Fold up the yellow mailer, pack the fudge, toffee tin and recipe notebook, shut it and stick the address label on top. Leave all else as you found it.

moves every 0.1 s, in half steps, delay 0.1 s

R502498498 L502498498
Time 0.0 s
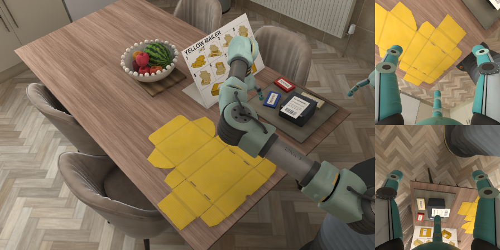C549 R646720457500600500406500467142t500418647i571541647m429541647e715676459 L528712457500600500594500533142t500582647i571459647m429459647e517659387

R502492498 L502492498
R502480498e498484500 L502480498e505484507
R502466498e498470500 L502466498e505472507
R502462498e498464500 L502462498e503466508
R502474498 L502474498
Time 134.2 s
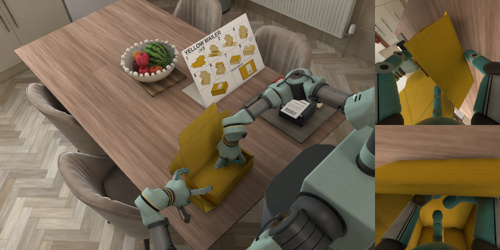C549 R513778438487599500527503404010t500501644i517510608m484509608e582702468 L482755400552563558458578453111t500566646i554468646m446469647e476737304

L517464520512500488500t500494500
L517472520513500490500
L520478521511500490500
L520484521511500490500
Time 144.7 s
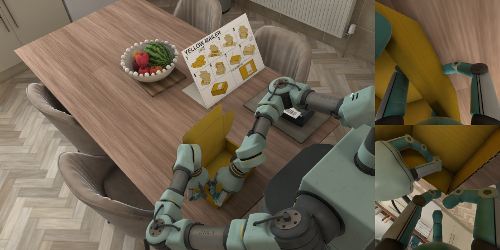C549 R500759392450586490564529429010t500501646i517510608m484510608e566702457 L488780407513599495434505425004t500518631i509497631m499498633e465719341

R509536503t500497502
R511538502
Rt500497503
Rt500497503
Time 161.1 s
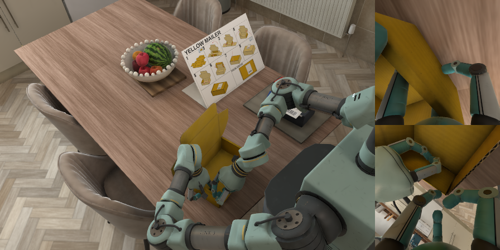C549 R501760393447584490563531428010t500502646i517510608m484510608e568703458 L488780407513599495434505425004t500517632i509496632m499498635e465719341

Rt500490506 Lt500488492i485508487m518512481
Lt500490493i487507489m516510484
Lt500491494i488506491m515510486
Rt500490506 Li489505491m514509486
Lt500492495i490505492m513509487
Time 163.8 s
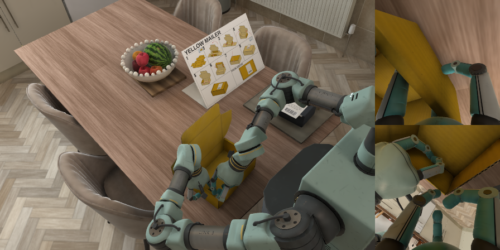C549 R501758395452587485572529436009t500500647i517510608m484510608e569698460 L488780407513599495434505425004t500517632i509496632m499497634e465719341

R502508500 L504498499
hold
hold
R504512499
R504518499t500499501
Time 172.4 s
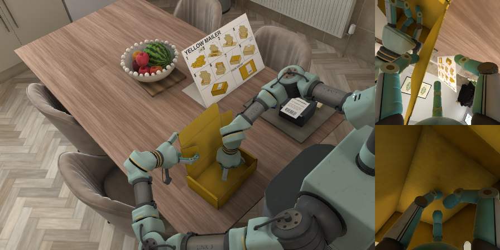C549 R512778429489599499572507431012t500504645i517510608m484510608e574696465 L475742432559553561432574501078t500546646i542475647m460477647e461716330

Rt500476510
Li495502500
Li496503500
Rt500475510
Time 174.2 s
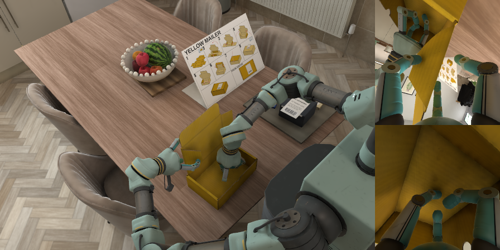C549 R512779428489599499572507431010t500502644i517510608m484510608e574697465 L477742424558553561432573501075t500546646i538478646m460477647e461716322

L451500431
Rt500474512 L437500435i502499501
L433500438
L453498457i502498500
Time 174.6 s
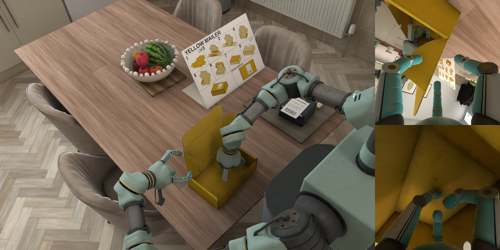C549 R512778429489599499572507431011t500503645i517510608m484510608e574696465 L469742411558553561432573501075t500546646i539478647m460477647e460714311

Rt500472511 L476498477
hold
Rt500472511
Rt500472511
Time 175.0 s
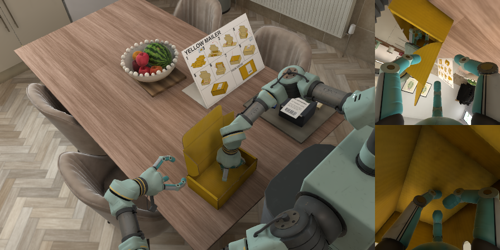C549 R512778428489599499572507431011t500502645i517510608m484510608e574696465 L464742407559553561432574501077t500546646i540477646m460477647e459711307

hold
hold
Rt500472511 L500500502
L498500502
hold
Rt500472511
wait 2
L524524484486488486500t500506500i505497500m495497500
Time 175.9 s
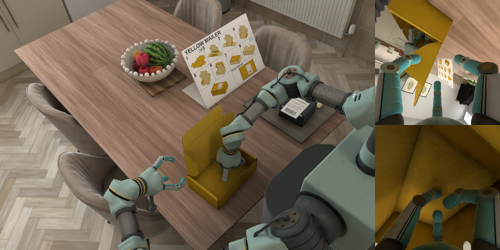C549 R512778428489599499572507431010t500502645i517510608m484510608e574696465 L464743407559553561432574501077t500546646i540477646m460477647e459711308

Rt500472511 L546552469471474472500
L564572454460464462500
R506526499t500471512 L568574455459462460500
R506510501 L564570472464468467500
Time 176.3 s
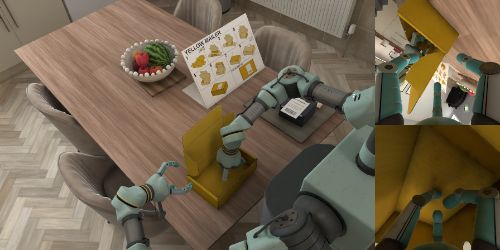C549 R512778428489599499572507431010t500502644i517510608m484510608e574696465 L470750403558554561443581483087t500552646i544474646m456474647e462714302

R506486501 L558566493474478476500
R505458505 L546556511486488486500
R501428508t500476508 L538548520
R505400503t500504499 L525540514
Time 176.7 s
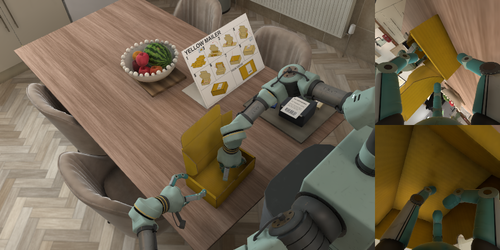C549 R513776428490599499572506431022t500481655i517510608m484510608e575695466 L480762400558554561462584462088t500552646i545474646m455474647e465719297

R514382502500502500500t500519494 L515532506
R536386509499510494500t500522492 L506530499
R562402519500518490500t500517493 L504532497i500503500m500503500
R582422530502524486500 L504528499
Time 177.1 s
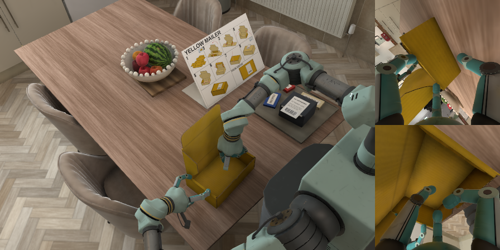C549 R515758429490600499571506430015t500491651i517510608m484510608e577682469 L482767402558553561463584462092t500552646i545469646m455469646e467722299

R590440534501526484500t500504498 Li500509501m502507500
R569462526500520486500 Li500513502m501512501
Li499515501m501514501
Li499516501m501515501
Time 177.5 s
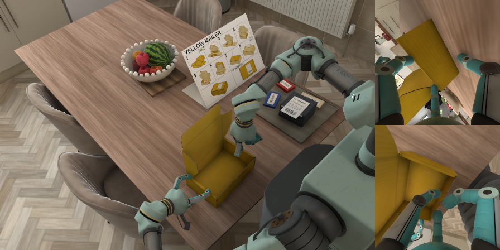C549 R529746434498600500561501421009t500500647i517510608m484510608e586673474 L482769402558552562464585463096t500552646i545464645m455465645e467723299

Li499517501m502516501
Li499518501m502517501
Li498520501m502518501
Li498521501m502519501
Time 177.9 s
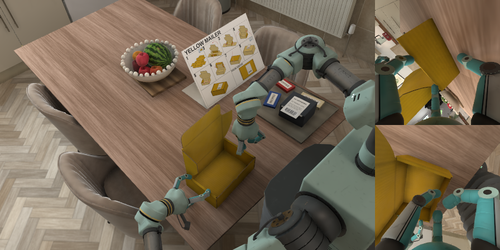C549 R530746435500600500560500420009t500500647i517510608m484510608e586673474 L482768402559552562464586463094t500552646i545465645m455466646e467723299

R500500502 Li498521501m502520501
Li496520501m503518501
R500500502 Li496520501m503519501
Li496521501m503520501
Li496522500m503520500
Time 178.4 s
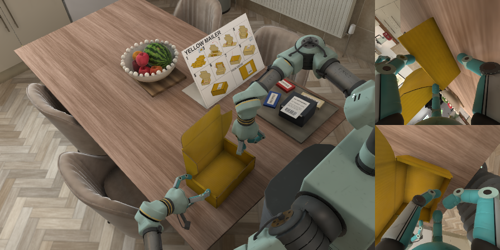C549 R530746435500600500560500420009t500500647i517510608m484510608e586673474 L482768402559551562464586463092t500552646i545468647m455469647e467723299

Li496523500m503521500
Li496524499m503522499
Rt500496501i501500504m499500504 Li496524499m503522499
Rt500476507i508505521m491505521 Li496525499m503523499
Rt500450508i529517537m471517537 L506528497i496526498m503523498
Rt500432501i543525534m457525534 Li496527498m503524498
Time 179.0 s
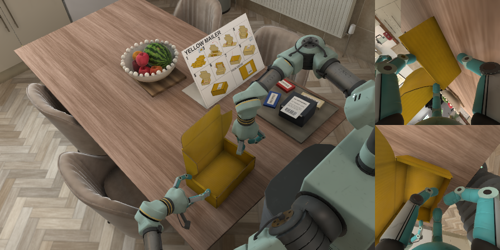C549 R530746435500600500560500420024t500486651i520512621m480512621e586673474 L482767402559551563464586464091t500552646i545470647m455471647e467723300

Rt500441493i545526517m455526518 Li496527498
Lm502524498
Ri514508498m486508498 Li496527497
Rm495503499 Li496527497
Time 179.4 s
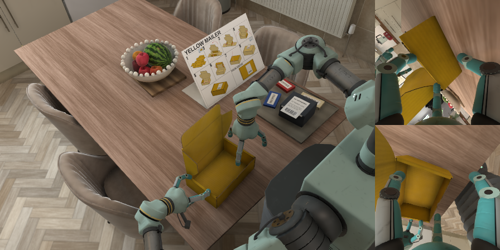C549 R530746435500600500560500420142t500420648i568539647m432539648e586673474 L482767403559551563464586464090t500552646i545471647m455473647e467723300

Li496528497m502524498
hold
hold
R500498502 L503532495i496528497 B500500501
R502498502500502500500 L502532500 B500498503
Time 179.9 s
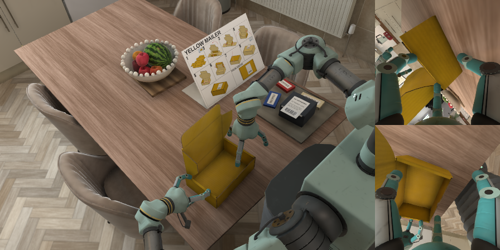C549 R530746435500600500560500420142t500418647i570541647m429541647e586673474 L482767403559551563464586464089t500552646i545472646m455473646e467723300

R505498503500504500500 L502532502493504505500 B500497507
R507500505500506500500 L503532506i495528497m502524498 B500495511
R509500505500506500500 L502532510493506507500i495528497 B500493514
R509500505500508500500 L502532514493508507500i495529497 B499492517
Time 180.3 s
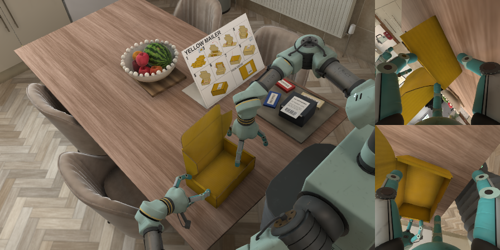C549 R530746435500600500560500420142t500418647i570541647m429541647e585673475 L482767402559551563465586464089t500552646i545473646m455474646e469724300

R511498506500510500500 L503532518493510507500 B499491520
R513498506500510500500 L503534518493510505500 B500490521
R513498508500510500500 L503534518493510505500 B500490522
R513500508500510500500 L501534520491510507500 B499490522
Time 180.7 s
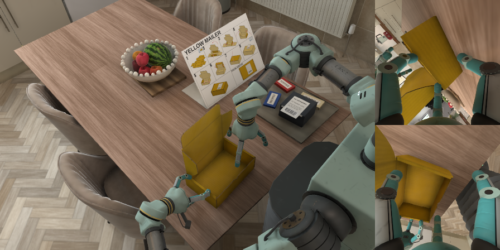C549 R530746435500600500560500420142t500418647i570541647m429541647e583673478 L483766402559551563465586464088t500552646i545474646m454475647e473724301

R513500506500512500500 L501534518491510507500m503523497 B499490522
R513498506500510500500 L503534518493510507500 B500490521
R511500506500510500500 L502534516493510505500i497528496 B500491519
R509500507500508500500 L502534514493508505500m504522498 B500492517
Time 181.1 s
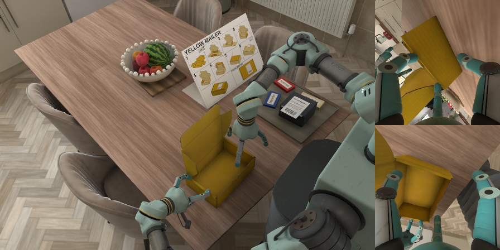C549 R530746435500600500560500420142t500418647i570541647m429541647e580674482 L482766402559551563465586463088t500552646i545474646m454475647e478724303

R507500503500508500500 L502534510493506507500i497527497 B500494514
R505498503 L501536504493504507500i496527497 B500495511
R502498502 L500536500493504507500m503521498 B499497507
hold
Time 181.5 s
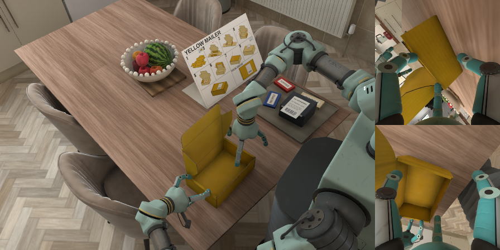C549 R530746435500600500560500420142t500418647i570541647m429541647e578674484 L482766403559551563465586463088t500552646i545475646m455475646e481724305

Li496527497
Li496526497m503520498
hold
R500500500
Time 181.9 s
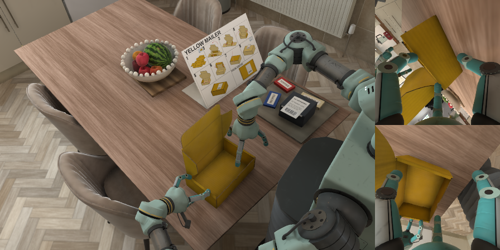C549 R530746435500600500560500420142t500418647i570541647m429541647e578674484 L482766403559551563465586464088t500552646i545474647m455475646e481724306

hold
Lm503520499
Lm503519499
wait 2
L500516498496500503500i495526497
L501530496493500505500
L501536496m502518499
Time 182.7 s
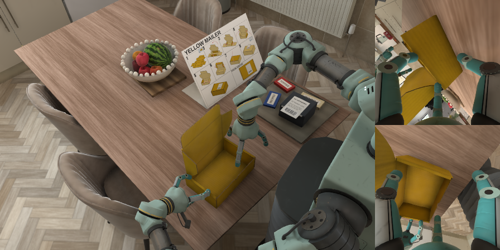C549 R530746435500600500560500420142t500418647i570541647m429541647e578674484 L482766403559550563465586464087t500552646i546476647m456476647e481724305

L503538493i494523497
Li494523497m501516499
hold
Li494524497m501517499
R505500507500502500500t500505500i496498500m504498500
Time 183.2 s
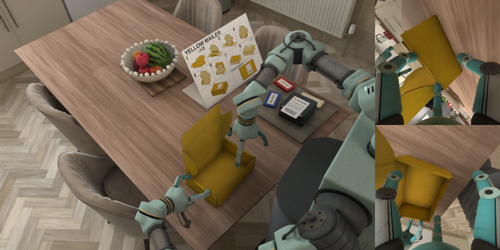C549 R530746435500600500560500420142t500418647i570541647m429541647e578674484 L482766403559551563465586463088t500552646i546475647m456475647e481724306

R541506540500518500500t500512500i489494500m511494500 Li493524497
R581512578500536500500t500512500i490494500 Lm500517499
R614516606500550498500t500510499i491494499m509495499
R624514616500554500500t500506500i491494500m509495500
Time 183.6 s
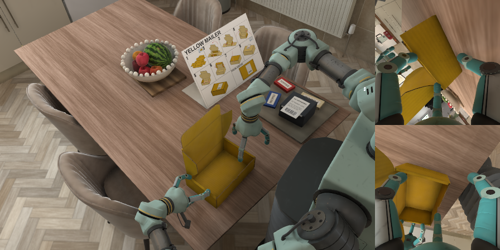C549 R536747441500600500552500415127t500428647i561536647m438536647e586675488 L482767403559551563465586463089t500552646i546474647m456474647e481724306

R626512616500554500500t500505500i496498500m509495500
R624508616500554500500t500505500i495498500m504498500 Li493524497
R623506614500554498500t500506500i497498500m503498500
R624502616500556498500t500501500i491495500m507496500 Lm500517499
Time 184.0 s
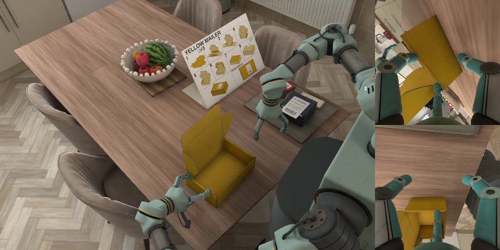C549 R557749461499600500522500403109t500436647i554531647m447531647e617677496 L482766403559551563465586463089t500552646i546474646m455474646e482724306

R624502616500556498500i498499500m501499500e663492482
R624500616500554498500t500499500i498499500m501499500
R621500615502554498500t500503500i503501500m498501500 Li492524497
R621500615502554500500i502501500
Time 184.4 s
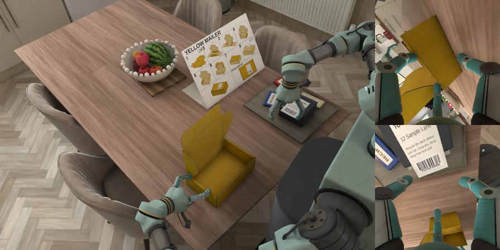C549 R579750482500600499489499401102t500437647i549529647m450529647e646677494 L482767403559551563465586463089t500552646i546474646m455474646e481724306

R621500615502554500500
R624502616500554498500
R622504617500554498500
R616518609498552500500 Lm500518499
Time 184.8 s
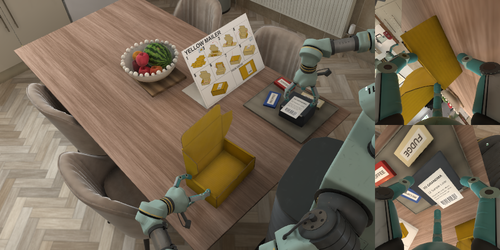C549 R600751503499600499457499410102t500440647i551529647m449529647e667678486 L482767403559551563465586463089t500552646i545474646m455474646e481724306

R588562583493540505500
R557600552489526510500
R526588524491512507500
R509548509 Li492524498
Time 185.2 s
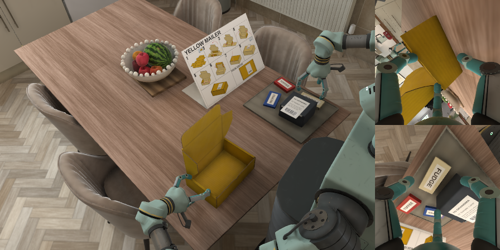C549 R617760518496600495436494424102t500440647i551529647m449529647e673679483 L483767403559551563465586463089t500552646i545474646m455474646e481724306

hold
hold
hold
Lm500518500
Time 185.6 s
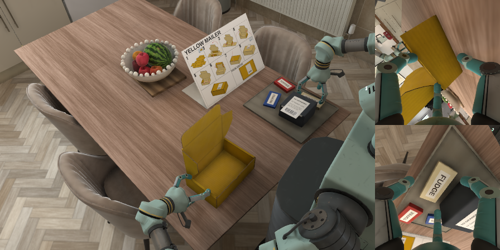C549 R618766520495600493434491425102t500440647i551529647m449529647e672680483 L482767403559551563465586463089t500552646i545474646m455474646e481724306

hold
R495496497
R493496495
Li492525498
hold
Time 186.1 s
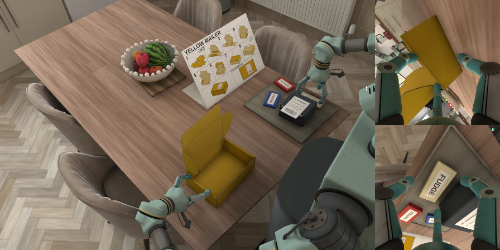C549 R618766519495600494434492425102t500440647i551529647m449529647e672680483 L482767403559551563465586463089t500552646i545474646m455474647e481724306

hold
R489520492t500502500i499499500m501500500
R479542485t500505500i496498500m504498500
R479554483 Li492525497
R486550490t500504500i496498500m503498500
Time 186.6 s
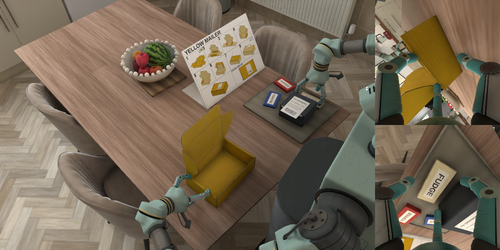C549 R616769518495600494434492425099t500442647i550529647m450529647e670680484 L482766403559551563465586463089t500552646i545474647m455474647e481724306

R495534495i496498500m504498500
Ri496498500m505499500
R497504496t500502500i496497500m505500500
Rt500503500i496497500m505499500 Lm500518499
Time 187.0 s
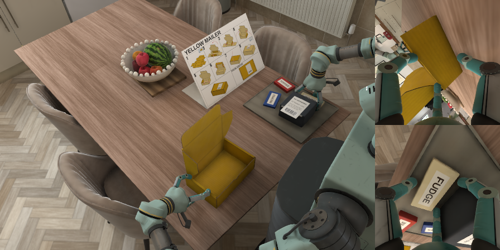C549 R615776517494600494434491425089t500446647i545526647m454524647e668682486 L482766403559551563465586463089t500552646i545474647m455474647e481724306

Rt500504500i496497500m505499500
Rt500505500i496498500m505499500
Rt500505500i495498500m505499500
Rt500505500i495498500m505498500
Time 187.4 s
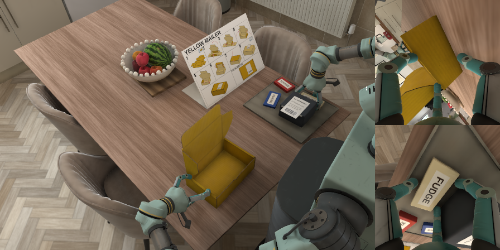C549 R615776517495600494434492425081t500449647i541523647m459523647e668682486 L482766403559551563465586463089t500552646i545474647m455474647e481724306

Rt500505500i496498500m505498500
Rt500505500i496497500m505498500
Rt500501500i496497500m505498500
Rt500499500i496497500m505497500 Lm500517498
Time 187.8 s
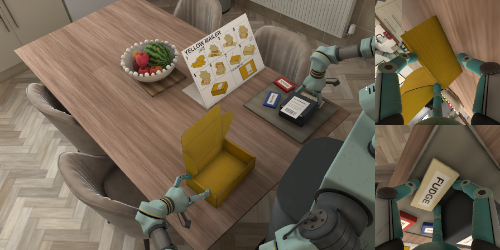C549 R615776517495600494434492425070t500453647i536521647m464520647e668682486 L482766403559551563465586463089t500552646i545474647m455474647e481724306

Ri496497500m505497500
Ri495497500m501499500
R500496500
R502486502i495497500
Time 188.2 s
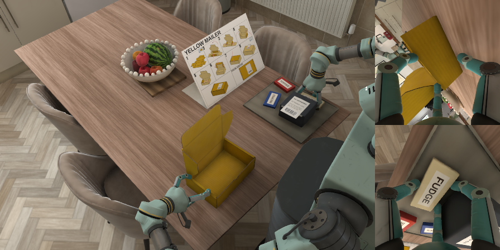C549 R615776517495600494434492425065t500452647i532519647m468518647e668682486 L483767403559551562465586463089t500552646i545474647m454474646e481724306

R502470502i495497500 Li493525496m501518499
R503454504t500501500i499499500m502499500 Lm501518500
R503448504t500506499i496497498m507496498
R500460502t500511499i490494496m513492496
